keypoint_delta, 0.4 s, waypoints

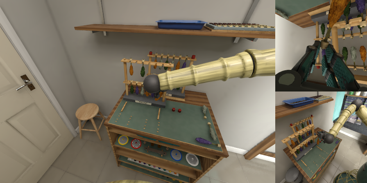R 198 364 568, 57 44 70, -65 -29 71, 16. Camera 647, 0 60 80, 100 0 0

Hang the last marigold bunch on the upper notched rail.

R453459533477423555468436533
